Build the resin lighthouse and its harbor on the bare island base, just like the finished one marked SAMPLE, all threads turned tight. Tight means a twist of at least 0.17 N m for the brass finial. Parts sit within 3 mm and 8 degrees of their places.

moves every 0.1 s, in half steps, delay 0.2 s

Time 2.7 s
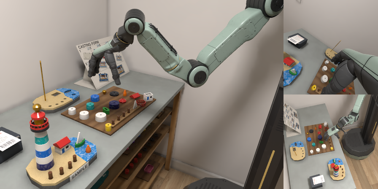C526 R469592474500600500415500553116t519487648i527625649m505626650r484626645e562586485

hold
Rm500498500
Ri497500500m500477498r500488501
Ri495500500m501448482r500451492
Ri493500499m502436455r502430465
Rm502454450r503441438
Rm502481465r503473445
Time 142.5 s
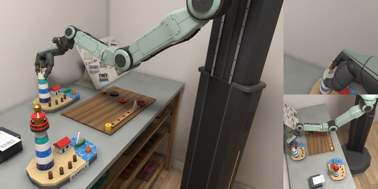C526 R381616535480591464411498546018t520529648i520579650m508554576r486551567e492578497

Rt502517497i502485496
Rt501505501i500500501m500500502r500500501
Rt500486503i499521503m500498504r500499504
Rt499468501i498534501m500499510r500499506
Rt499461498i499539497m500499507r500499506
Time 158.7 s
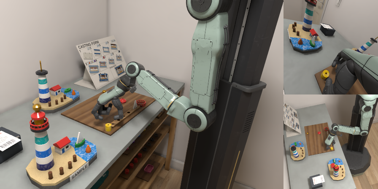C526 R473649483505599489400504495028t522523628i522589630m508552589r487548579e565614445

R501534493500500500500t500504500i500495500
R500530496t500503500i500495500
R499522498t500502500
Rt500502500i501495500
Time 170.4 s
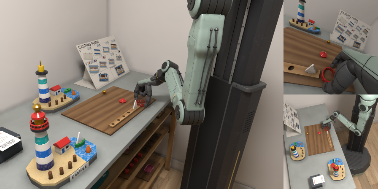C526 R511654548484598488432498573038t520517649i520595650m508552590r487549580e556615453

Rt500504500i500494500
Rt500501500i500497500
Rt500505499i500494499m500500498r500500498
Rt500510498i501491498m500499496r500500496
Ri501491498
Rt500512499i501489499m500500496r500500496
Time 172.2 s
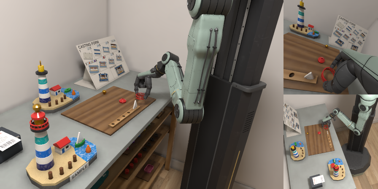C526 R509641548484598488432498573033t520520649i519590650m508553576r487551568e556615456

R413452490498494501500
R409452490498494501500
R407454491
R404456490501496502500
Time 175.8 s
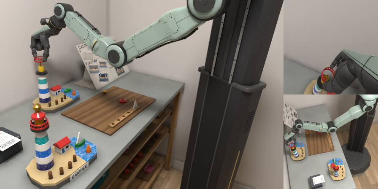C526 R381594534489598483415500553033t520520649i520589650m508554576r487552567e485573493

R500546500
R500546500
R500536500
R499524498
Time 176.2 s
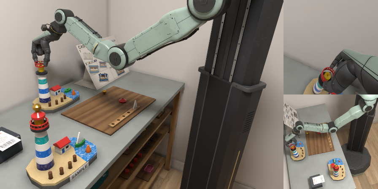C526 R381601534489598483415500553033t520520649i520589650m508554576r487552567e486575492

R501516497
hold
R500502500
hold
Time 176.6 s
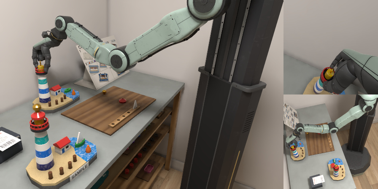C526 R381607534489598483415500553033t520520649i520589650m508554576r487552567e487577491

hold
Ri501490499
Rt500507500i500497501m500500501
Rt500494502i500507502m500499504r500499502
Rt500478502i500524501m500500507r500498506
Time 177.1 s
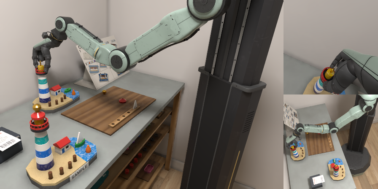C526 R381607534489598483415499553033t520520649i520590650m508554576r487552567e487577491

Rt500471499i500529498m500501509r500500508
Rm500500507r500500508
Rt499487497i500513497m500499506r500499506
Rt500493498m500499504r500498504
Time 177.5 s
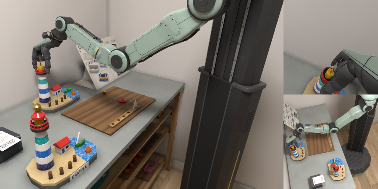C526 R381607534489598483415500553070t520496650i519616651m508554584r487550574e487577491

hold
Rt500502500i500496501
R504490505t500504501
R509474514
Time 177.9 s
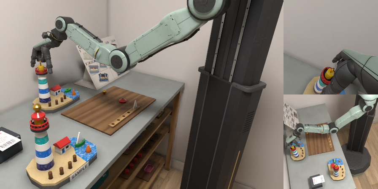C526 R381607534489598483415500553083t520487648i519625648m508553589r487549579e487577491

R514468524
R521472534
R522480532
R516488524
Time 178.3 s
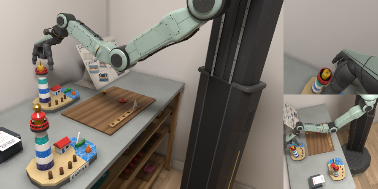C526 R383603537489598483415499553077t520491648i519621649m508553589r487549579e488576493

R509494514
hold
hold
R504500498t500501500i500499500
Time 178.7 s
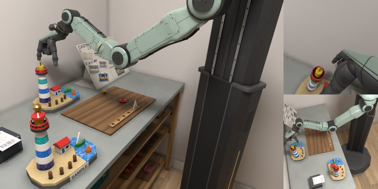C526 R387600543489598483415499553077t520491648i519621649m508553589r487549579e489575496

R518506500502502499500t500505500i500494500
R537516504502504499500t500508500i500491500
R561528507504504498500t500510500i500490500
R578534510504506498500t500510500i500490500
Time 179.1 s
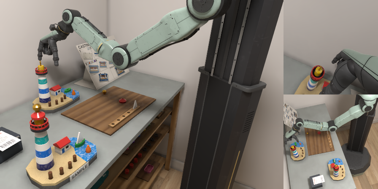C526 R388600543489598484416499554074t520493649i519618650m508553589r487549579e490576496

R587540510503506496500t500510500i500490499
R591542510505506496500t500509498i500489493
R591542510505506496500t500510492i501490488
R591542510505506496500t501511484i502491484
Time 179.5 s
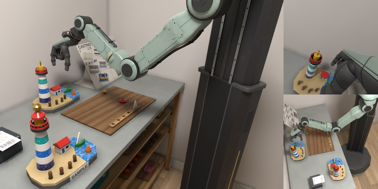C526 R404608545489599487418499557054t520506649i520604649m508553589r487549579e501588493

R591540510505508496500t502510483i502492488
R591540510503508496500t501505490i501496493
R591542510503506496500t501505495i501497498
R589542511504506494500t500503497i500499499
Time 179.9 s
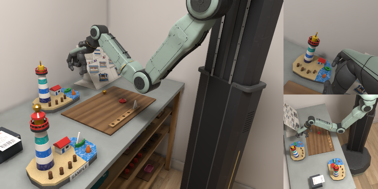C526 R427618548491599492422498562031t522521632i522589631m508553589r487549579e519601486

R589542511504506494500t500499499i500499500
R589542511505506496500t500499501
R589542511505508496500t500500502i501497500m500500499
R589542511505508496500t500500499i500500501m500500501
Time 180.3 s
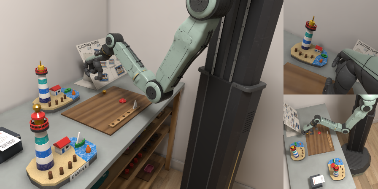C526 R448627550493600495425498566028t522523629i522588630m508553589r487549579e532608478

R588544509505506496500t500501499i500499500
R588546509504506494500t500501499i499501500m500500501
R582544510504508494500
R575542509503506496500t500501500i500501500
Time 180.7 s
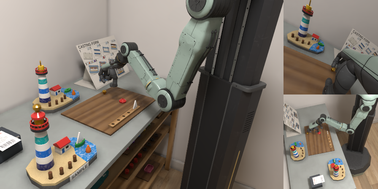C526 R465636552495600498428498569027t522524629i522586631m508553590r487549579e541612472

R561540507503504496500
R545536505503504496500
R526530503
R510524502
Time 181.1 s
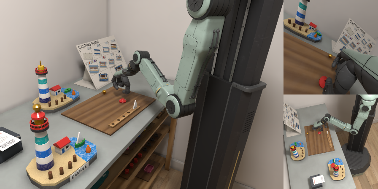C526 R482645554498600501431498572026t522525629i522587631m508553590r487549579e549614464

R502514499
hold
hold
hold
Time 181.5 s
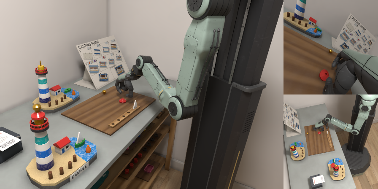C526 R486650555499600501432498573026t522525629i522587631m508553590r487549579e551614462

R495514498
R491528495
R493534494
R496530497
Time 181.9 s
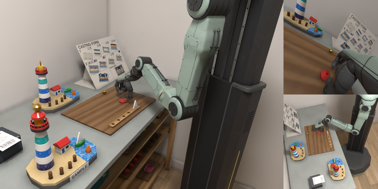C526 R485653554499600501432498573026t522525629i522587631m508553590r487549579e551614462

R500524500
R500518500
R500514500
R500512500
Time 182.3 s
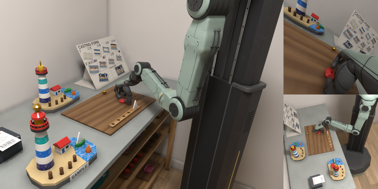C526 R484659554499600501432498573026t522525629i522587631m508553590r487549579e551614460

R502508499
hold
hold
Rt500502500i500498500
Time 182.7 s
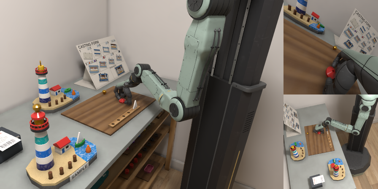C526 R484661554499600502432498573026t522526629i522587630m508553590r487549579e551614460

Rt500505500i500495500
hold
Rt500499500i500500501
Rt500501499i500498499m500500499
Rt501504499i501496499m500499496r500500497
Rt501506498i501495498
R500500500t501505499m500500496r500500496
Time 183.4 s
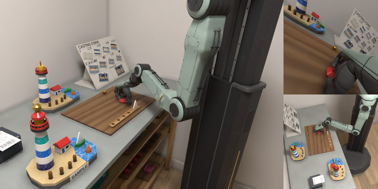C526 R484661554499600502432498573023t522527629i522585630m508553590r487549579e552615460

R500496500t501506499i501494499m500500496r500500497
R500484500t500506499m500500496r500500497
R500468500m500500496r500500497
R497448499m500500496r500501497
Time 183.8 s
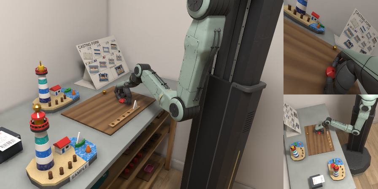C526 R484660554499600501432498573021t523528628i523584630m508552585r487549575e552615460

R490434498
R473436495500498500500m500500496r500501497
R455446493500496500500
R433446490500496500500m500501498r500501497
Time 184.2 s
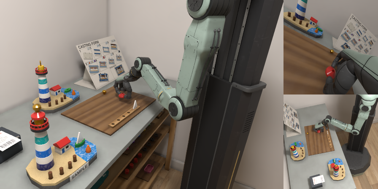C526 R483650554499600502432498573021t522529629i523584631m508552580r487550571e550614462

R419442488500494500500
R413442484498492501500m500502499r500502498
R411442485498494501500
R411444485500494500500
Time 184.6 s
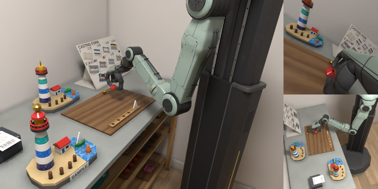C526 R467636551499600502429498570021t522529629i523584631m508553577r487551568e541612471

R408446484500492500500
R408446484500492500500
R409446486498494501500
R410446483499494503500
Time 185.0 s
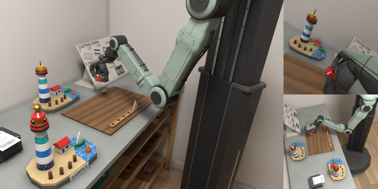C526 R449625548499600502426498567022t522529629i523584631m508554576r487552567e530608477

R410446483501492502500
R408448484500492500500
R408448484500494500500
R408450484501494502500
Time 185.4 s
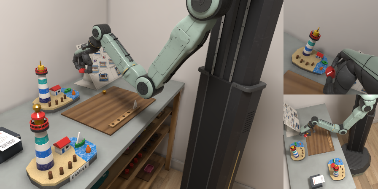C526 R429613544499600501422498563022t522529629i523584631m508554576r487552567e515600483

R407450482501492502500
R406452480501492502500
R408456479501494502500
R413464479501494502500
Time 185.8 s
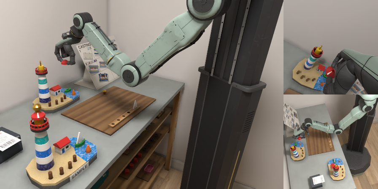C526 R408602541500600501419499559022t522529629i523584631m508554576r487552567e498589487

R420474481499494503500
R436488482499496503500
R454500487501496502500
R474512492
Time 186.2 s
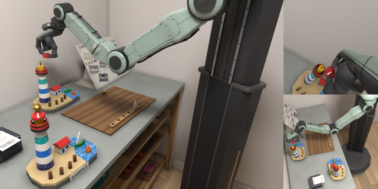C526 R388594536500600501416499554022t522529629i523584631m508554576r487552567e485576488

R492520497
R500514500
hold
R501500502501500502500
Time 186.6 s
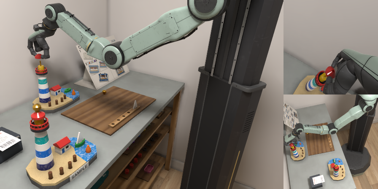C526 R381596534499600501415499553022t522529629i523584631m508554576r487552567e481572487

hold
R502502499
R502506499501500502500
R502512499502500504500
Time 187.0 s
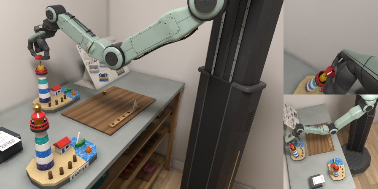C526 R381596534498600501415498553022t522529629i523584631m508554576r487552567e482573487

R502514499502500504500
R502512499
R500512500
R500516500
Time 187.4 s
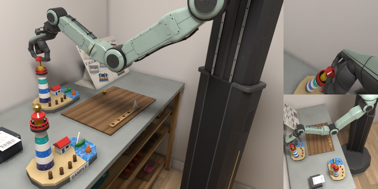C526 R382599534496600502415496553022t522529629i523584631m508554576r487552567e484576486

R500520500
R502522499
R500518500
R500512500
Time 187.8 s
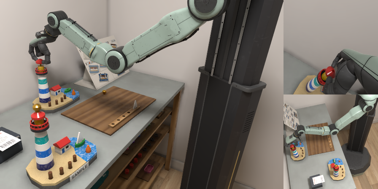C526 R382602534496600502415496553022t522529629i523584631m508554576r487552567e484577486

R500506500
hold
hold
hold
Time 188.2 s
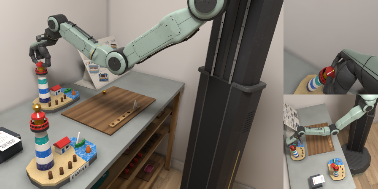C526 R382605534496600502415496553022t522529629i523584631m508554576r487552567e485577486

R502500499t500503500i500497499
R502502499t500501500i500499500
Rt500499500i500501500
hold
Rt500499500i500501500
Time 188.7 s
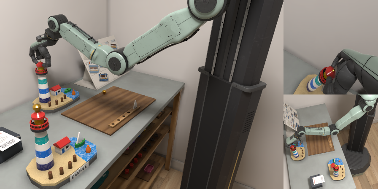C526 R382605534496600502415496553023t522528629i523585631m508554576r487552567e485578486

Rt500498500i500501500
Rt499494501i499505500m500500501r500500501
R500498500t497491505i498508504m500499506r500498505
R502484504t498495504i498506504m500500507r500498506
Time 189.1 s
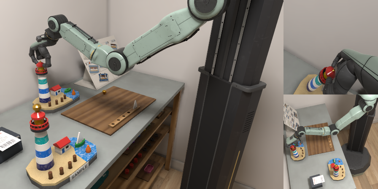C526 R382606534496600502415496553025t522526629i523587631m508554576r487552567e485578486

R506468508t499498503i499502503m500500507r500499506
R511456519t499500501m500500507r500499506
R518452529m500499506r500499506
R518456529t501500500m500499504r500498505
